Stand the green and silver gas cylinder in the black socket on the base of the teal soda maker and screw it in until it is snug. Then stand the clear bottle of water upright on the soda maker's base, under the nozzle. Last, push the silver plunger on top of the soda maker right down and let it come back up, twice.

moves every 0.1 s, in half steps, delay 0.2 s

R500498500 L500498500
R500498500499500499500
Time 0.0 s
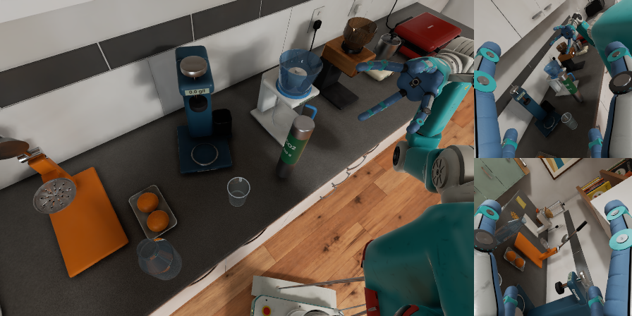C558 R571576330411506454454481587126t500427623i572500623m500572623r428500623e633641338 L510555211541507591590483461126t500573623i573500623m500427623r427500623e507617137

R496500504494498497500e511496497
R491504513485496492500e527490494 L503498500
R483510522474494487500e542480492
R475520531465494482500e556472489
R470536543458498478500e566464484
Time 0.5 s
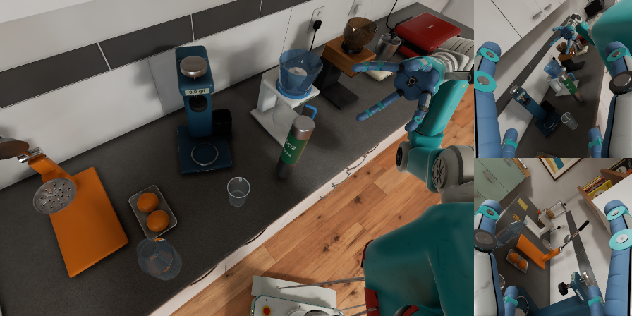C558 R570576331412507452452487587126t500427623i572500623m500572623r428500623e636640338 L510555211541507591590483461126t500573623i573500623m500427623r427500623e507617137

R466554553452506473500e570456479
R469574558449512470500e568450478
R478592558450516469500e567446477
R490604556454520467500e560446478
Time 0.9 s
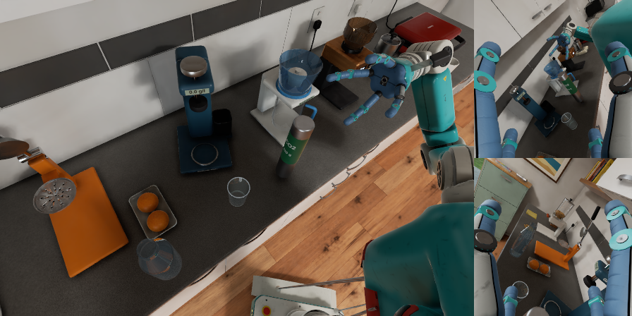C558 R564583339414505449450517585126t500427623i572500623m500572623r428500623e650632335 L510555211541507591590483461126t500573623i573500623m500427623r427500623e507617137

R503604548462522468500e550450480
R512592535472520472500e540458482
R512568522481516480500e528466487
R509536511489510488500
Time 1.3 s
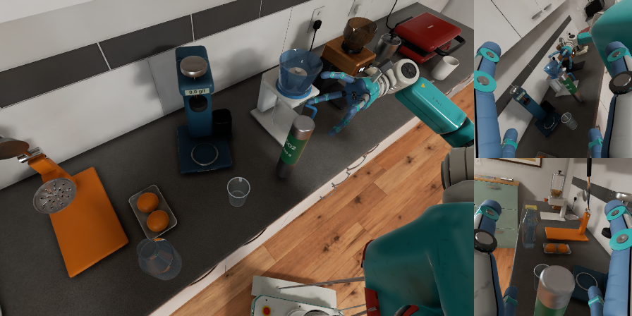C558 R560607353409510459473561575126t500427623i572500623m500572623r428500623e663620330 L510555211541507591590483461126t500573623i573500623m500427623r427500623e507617137

R504510504
R501500501
hold
hold
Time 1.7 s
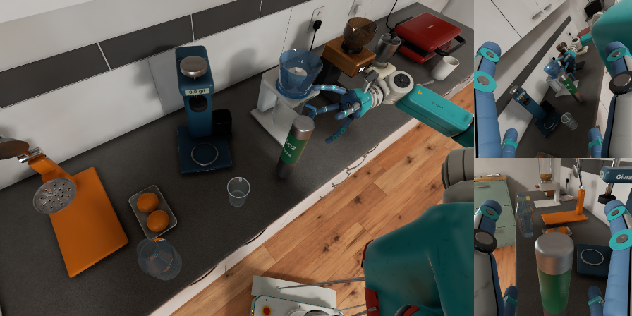C558 R562617356408516465485570570126t500427623i572500623m500572623r428500623e666616328 L510555211541507591590483461126t500573623i573500623m500427623r427500623e507617137

hold
hold
R501496499
R501494499
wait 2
R500500500t500501500i499500500m500499500r501500500
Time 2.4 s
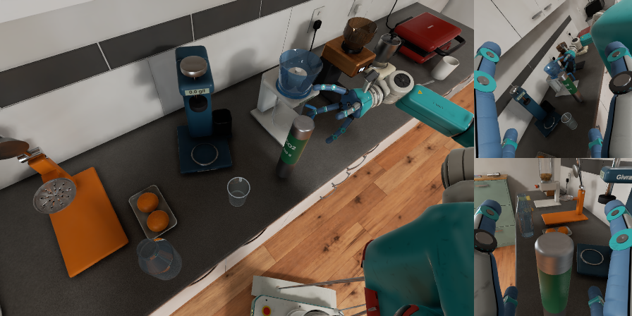C558 R562617356408516465485570570126t500427623i572500623m500572623r428500623e666616328 L510555211541507591590483461126t500573623i573500623m500427623r427500623e507617137

R491504498499500504500t500505500i495500500m500495500r505500500
R483512492496500510500
R470526489494500516500t500504500i496500500m500496500r504500500
R461534486492500517500t500503501i495500501m500495501r505500501
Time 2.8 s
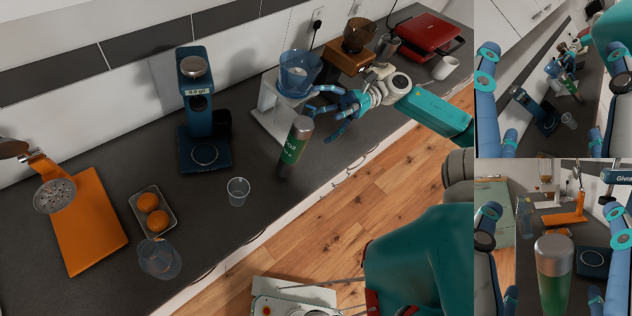C558 R561618355407513465484570570126t500430623i569500624m500569624r431500624e666617328 L510555211541507591590483461126t500573623i573500623m500427623r427500623e507617137

R465538488495500514500t500510502i484500503m500484503r516500503
R474540490498500509500t500501501i497500501m500497501r503500501
R483536492t500506501i489500501m500489501r511500501
R488528495t500498499i502500499m500502499r498500499
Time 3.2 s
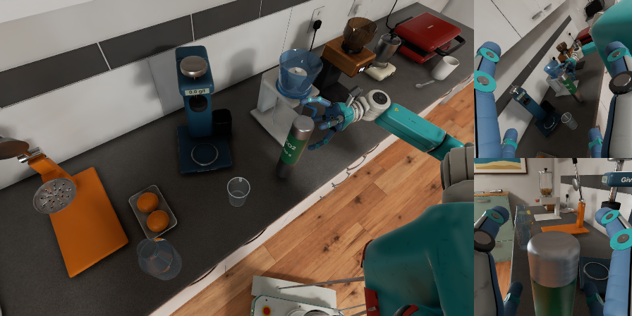C558 R553626353407501465475571566109t500438625i560500625m500560625r440500625e659628326 L510555211541507591590483461126t500573623i573500623m500427623r427500623e507617137

R494518497500500500500t500510500i486500500m500486500r514500500
R499508499t500502498i502500498m500502498r498500498
R499502499t500510499i495500498m500495498r505500498
Rt500509499i495500498m500495498r505500498
